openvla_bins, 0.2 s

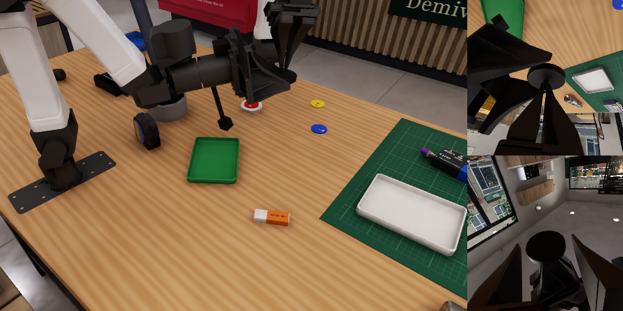R 85 -148 665, 97 -22 6, -18 -60 78, 75. L 94 -171 651, -4 98 18, 100 3 6, 6. Camera 482, 0 -77 -64

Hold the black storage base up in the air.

131 128 129 128 128 128 255 128 128 128 128 128 128 0
